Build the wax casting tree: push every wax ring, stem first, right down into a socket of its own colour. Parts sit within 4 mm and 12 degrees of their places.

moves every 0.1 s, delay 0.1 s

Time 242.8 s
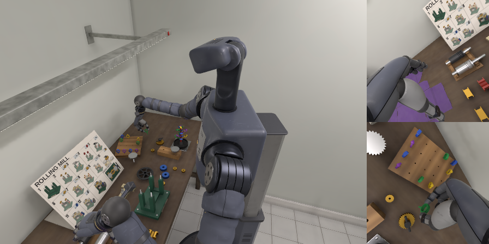C533 R441711547555583502417555505009t515530624i516564625m506544567r490542559l478541554e509660522 L435673344500600500596500471096t515512623i521394624m504394625r487393622l472396602e510667294

R551502512493508486500
R551504512493509485500
R551505511492509485500
R548505510492509485500
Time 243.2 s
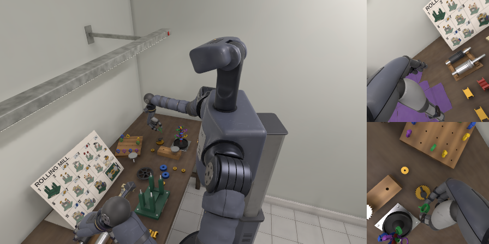C533 R464712552570570486430571508009t515530624i516564625m506544567r490542559l478541554e519658527 L435672344500600500596500471096t515512623i521394624m504394625r487393622l472396602e510667294

R543505509492509484500
R534505507493508485500
R525505504494507487500
R515504501495505491500
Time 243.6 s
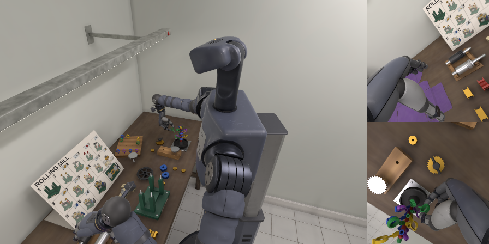C533 R483713555580551469449585507009t515530624i516564625m506544567r490542559l478541554e522656528 L435672344500600500596500471096t515512623i521394624m504394625r487393622l472396602e510667294

R506501500498502496500
hold
hold
R500500500500500500500
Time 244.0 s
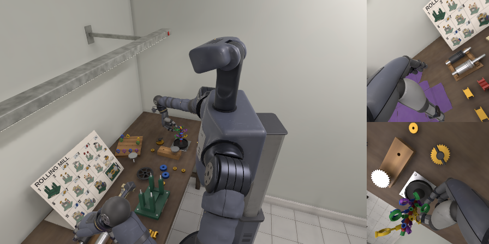C533 R487714555583542463456590505009t515530624i516564625m506544567r490542559l478541554e520655528 L435673344500600500596500471096t515512623i521394624m504394625r487393622l472396602e510667294

hold
hold
R503502499500498506500
R505503497499496512500e527499504
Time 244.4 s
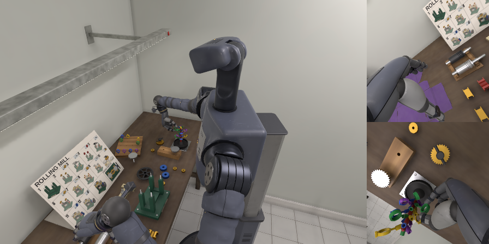C533 R487714555583542463456590505009t515530624i516564625m506544567r490542559l478541554e520655528 L435673344500600500596500471096t515512623i521394624m504394625r487393622l472396602e510667294

R507503496499497509500e522498504
R505503497
R503505496
R503506497
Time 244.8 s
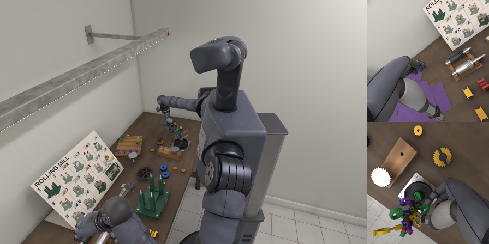C533 R489716554579551466446584502009t515530624i516564625m506544567r490542559l478541554e528655529 L435672344500600500596500471096t515512623i521394624m504394625r487393622l472396602e510667294

R503505497
R504504497
hold
hold
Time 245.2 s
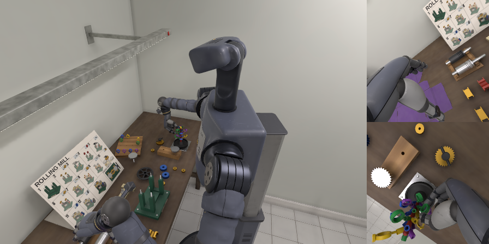C533 R490718553579551466446584503009t515530624i516564625m506544567r490542559l478541554e530656529 L435673344500600500596500471096t515512623i521394624m504394625r487393622l472396602e510667294

hold
hold
Rt501503500i500497500
Rt501500500i500499500
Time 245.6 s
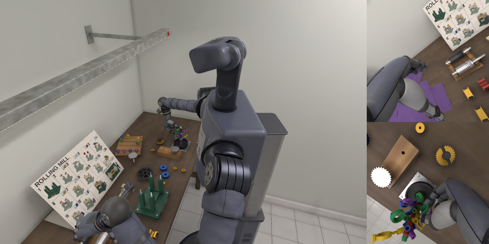C533 R491718552579551466446584502009t515530624i516564625m506544567r490542559l478541554e530656529 L434673344500600500596500471096t515512623i521394624m504394625r487393622l472396602e510667294

Rt500499500i500502500
Rt500497500i500503500
hold
hold
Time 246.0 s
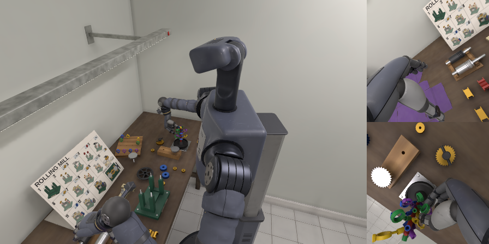C533 R491718552579551466446584502011t515529624i516566625m506544567r490542559l478541554e530656529 L435672344500600500596500471096t515512623i521394624m504394625r487393622l472396602e510667294

Rt500498500i500501500m500500502r500500502l500499502
Rr500500503l501498503
Ri500501500m500500502r500500504l500499502
Rm500500502l500500502
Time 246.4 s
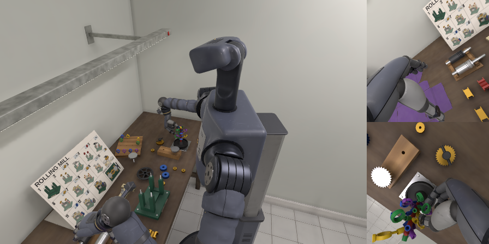C533 R491718552579551466446584502014t515526624i516567626m506544568r490542561l478540555e530656529 L435672344500600500596500471096t515512623i521394624m504394625r487393622l472396602e510667294

R497498501m500500502r500500502l500500502
R492495504m500500502r500500502
R485491505502499502500m500500502l501500502
R477489505505497505500m500500502
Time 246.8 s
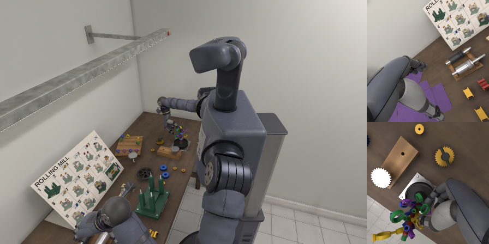C533 R489717553579551466446584502015t515526624i516568626m506543570r490542564l478539558e528656529 L435672344500600500596500471096t515512623i521394624m504394625r487393622l472396602e510667294

R469490501508495508500m500500502r500499501
R461492496509494508500i499500500m500500502
R454495491509494509500m500500502r500499501
R450498489509495509500
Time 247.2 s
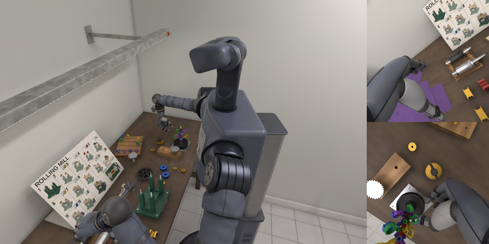C533 R476713554575562476438578507015t515526624i515568626m506543572r490541565l479540559e523655529 L435672344500600500596500471096t515512623i521394624m504394625r487393622l472396602e510667294

R449500486509495509500
R449502484509494509500
R451505483510494510500
R453507483510494510500
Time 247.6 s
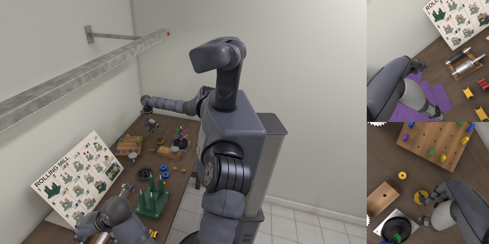C533 R453714549568573492428568511015t515526624i515568626m506543574r490540566l479540559e512658525 L435673344500600500596500471096t515512623i521394624m504394625r487393622l472396602e510667294

R456510482510493510500
R458512482510493511500
R461513483511493511500
R464513484511493511500
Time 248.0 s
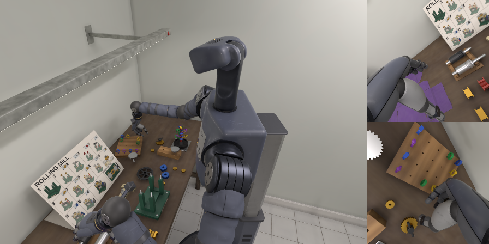C533 R433718542556582510417554513015t515526624i515568626m506543574r490540566l479540559e503661519 L435672344500600500596500471096t515512623i521394624m504394625r487393622l472396602e510667294

R471512487510494510500
R480511491508495508500
R488508495505496506500
R496504498
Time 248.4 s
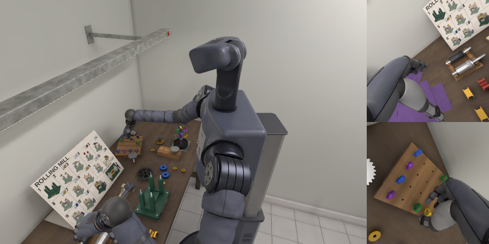C533 R420723537542587527409541512015t515526624i515568626m506543574r490540566l479540559e499665513 L434673344500600500596500471096t515512623i521394624m504394625r487393622l472396602e510667294

R500501499501500501500
hold
hold
R504508503
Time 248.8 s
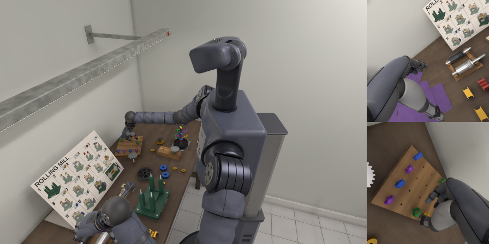C533 R418724537539587530408538512015t515526624i515568626m506543574r490540566l479540559e500665513 L435672344500600500596500471096t515512623i521394624m504394625r487393622l472396602e510667294

R508515505501499500500
R509517505
R507515505
R505511504
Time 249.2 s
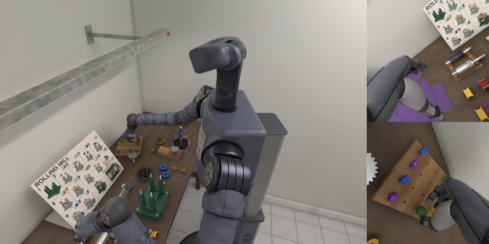C533 R421729538539587531408538511015t515526624i515568626m506543574r490540566l479540559e502666513 L435673344500600500596500471096t515512623i521394624m504394625r487393622l472396602e510667294

R503507502
R501503501
hold
hold
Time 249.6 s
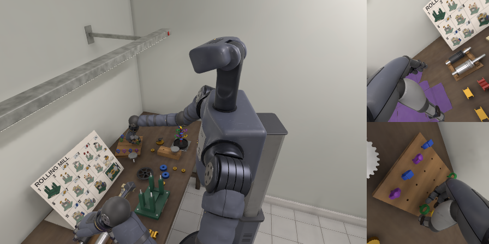C533 R422733540539587531408538511015t515526624i515568626m506543574r490540566l479540559e503667512 L435673344500600500596500471096t515512623i521394624m504394625r487393622l472396602e510667294

Rt500504500i500494500
Rt500505500
Ri501493500
Rt500501500i501495500
Rt500503499i501494498
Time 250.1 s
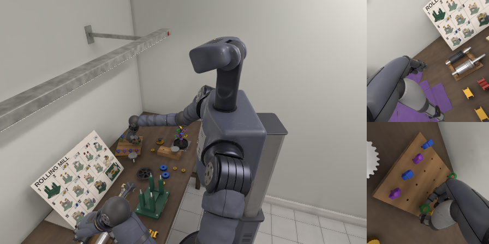C533 R422733540539587531408538511010t515529624i515564626m506543574r490540566l479540559e503667512 L435673344500600500596500471096t515512623i521394624m504394625r487393622l472396602e510667294

Rt501506498i501493497m500500497r500500497l500500498
R501499500t501509498i501493498
R501493500m500500497r500500497l500500497
R501486500t501507499m500500497r500500497
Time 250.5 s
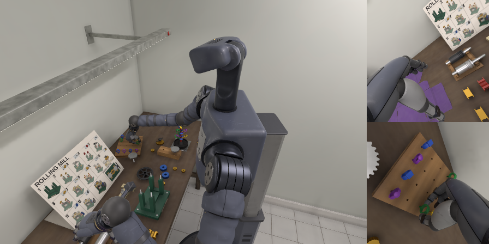C533 R422733540539587531408538511009t515529624i516562625m507543572r490540564l479540558e503667513 L435673344500600500596500471096t515512623i521394624m504394625r487393622l472396602e510667294

R505480501499498497500i501492498m500500497l501501498
R512476502499496493500
R520477504499495491500m500500497r500501498l500501498
R527480505498495490500
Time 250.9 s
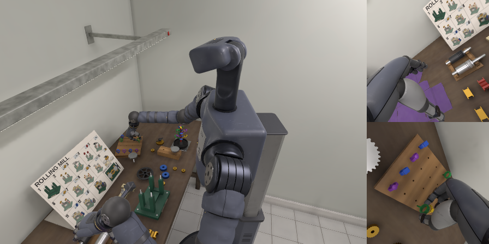C533 R425725540542585531410542508009t515529625i516562626m507544568r490540561l479540555e505665516 L435673344500600500596500471096t515512623i521394624m504394625r487393622l472396602e510667294

R532482506498494489500
R535483506498493488500
R538484506498493487500
R541486506498493487500
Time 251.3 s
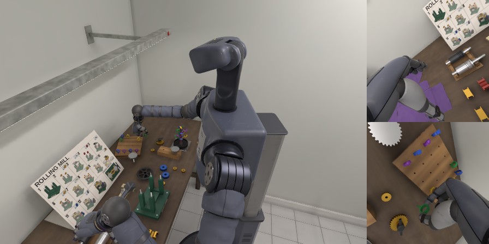C533 R439716542552578534417556499009t515529625i516562626m507544566r490541559l478541554e512660523 L435672344500600500596500471096t515512623i521394624m504394625r487393622l472396602e510667294

R545488506497493486500
R549489505497493485500
R551490503498492484500
R550491501498491483500
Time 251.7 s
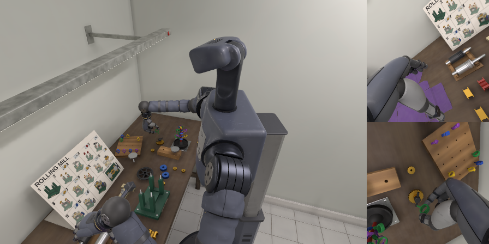C533 R458710545563568538431571488009t515529625i516562626m507544566r490541559l478541554e522653530 L435673344500600500596500471096t515512623i521394624m504394625r487393622l472396602e510667294

R546492500497491482500
R540494500497491483500
R530498500497492484500
R521500500498494487500
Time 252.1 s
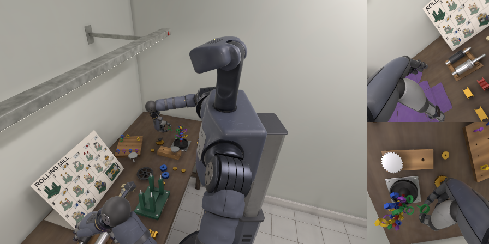C533 R479706545572552545453585477009t515529625i516562626m507544566r490541559l478541554e531645535 L435672344500600500596500471096t515512623i521394624m504394625r487393622l472396602e510667294

R511501500499497492500
hold
hold
hold
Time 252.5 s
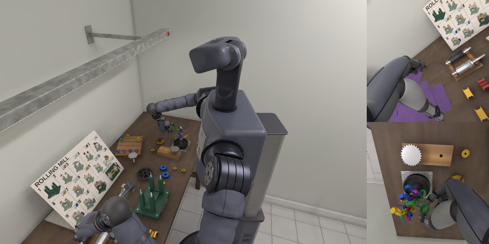C533 R485706545575544549466590473009t515529625i516562626m507544566r490541559l478541554e531644536 L435673344500600500596500471096t515512623i521394624m504394625r487393622l472396602e510667294

R502504499496497502500
R503507499492495504500
R504507500494496503500
R504506500
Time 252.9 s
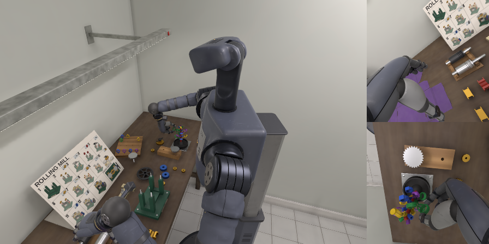C533 R485708545572550549464586465009t515529625i516562626m507544566r490541559l478541554e533643536 L435673344500600500596500471096t515512623i521394624m504394625r487393622l472396602e510667294

R504505500
R504504500
R504504500
R504504500
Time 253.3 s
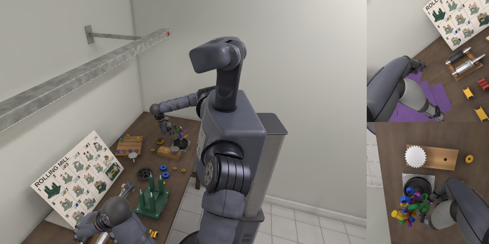C533 R487710545571550549464586464009t515529625i516562626m507544566r490541559l478541554e534643536 L434673344500600500596500471096t515512623i521394624m504394625r487393622l472396602e510667294

R504504501
R504503501
R502502500
hold
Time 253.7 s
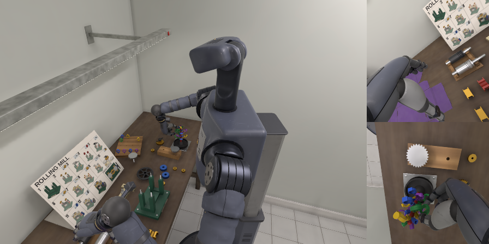C533 R489712545571550549464586464009t515529625i516562626m507544566r490541559l478541554e536643536 L435672344500600500596500471096t515512623i521394624m504394625r487393622l472396602e510667294

hold
hold
Rt500504499i500497499
Rt500501500i500499500
Rt500498500i500502500
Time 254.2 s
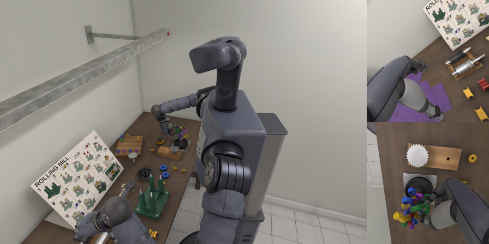C533 R489712545571550549464586464009t515529625i515562626m507544566r490541559l478541554e536643536 L435672344500600500596500471096t515512623i521394624m504394625r487393622l472396602e510667294

Rt500497500i500503500
Rt500496500i500504500
Rt500496500i500505500m500500502r500500502l500500501
Rt500499500m500500505r500500503l500500502
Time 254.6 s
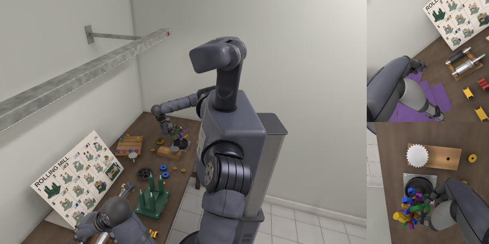C533 R489712545571550549464586464015t515525625i515566626m507544566r490541559l478541554e536643536 L435672344500600500596500471096t515512623i521394624m504394625r487393622l472396602e510667294

Rr500500503l500500503
Rm500500505r500500503l500500502
Rm500500502l500500502
R498498498i500499500m500500502r500500502
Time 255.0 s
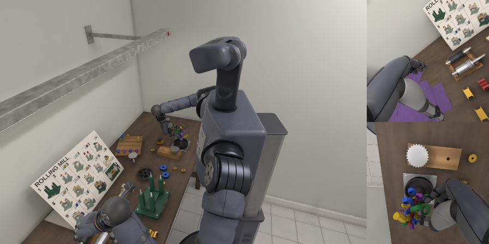C533 R489712545571550549464586464017t515525625i515569626m507543572r490541563l478541557e536643536 L435672344500600500596500471096t515512623i521394624m504394625r487393622l472396602e510667294

R493495495m499500502r500500502
R485493492500500503500l500499501
R478491490499501509500r500499501
R472494491499502513500r500499501
